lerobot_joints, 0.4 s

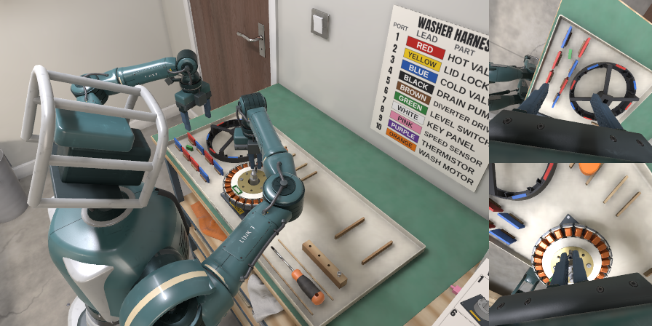R joints 95 -14 -83 57 -89 97 -161, 454 145 119, 0 1 -100, 80 -61 -1, 9. L joints 133 75 -122 103 -77 98 130, 404 409 154, -1 -1 -100, 97 25 -1, 80. Torso joints 336. Base. Camera 19 -561 878, 36 65 -67, 83 -55 -7
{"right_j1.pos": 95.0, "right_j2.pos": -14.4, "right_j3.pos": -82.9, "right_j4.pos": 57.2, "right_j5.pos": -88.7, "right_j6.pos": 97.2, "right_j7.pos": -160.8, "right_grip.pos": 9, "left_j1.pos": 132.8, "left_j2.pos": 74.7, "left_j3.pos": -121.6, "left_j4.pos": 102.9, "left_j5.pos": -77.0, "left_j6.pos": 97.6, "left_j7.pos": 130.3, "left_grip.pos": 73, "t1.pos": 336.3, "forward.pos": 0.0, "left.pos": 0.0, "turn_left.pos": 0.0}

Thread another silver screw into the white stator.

{"right_j1.pos": 94.0, "right_j2.pos": -14.2, "right_j3.pos": -83.7, "right_j4.pos": 57.7, "right_j5.pos": -89.2, "right_j6.pos": 96.3, "right_j7.pos": -160.5, "right_grip.pos": 0, "left_j1.pos": 132.8, "left_j2.pos": 74.7, "left_j3.pos": -121.6, "left_j4.pos": 102.9, "left_j5.pos": -77.0, "left_j6.pos": 97.6, "left_j7.pos": 130.3, "left_grip.pos": 73, "t1.pos": 336.3, "forward.pos": 0.1, "left.pos": -0.1, "turn_left.pos": 0.0}
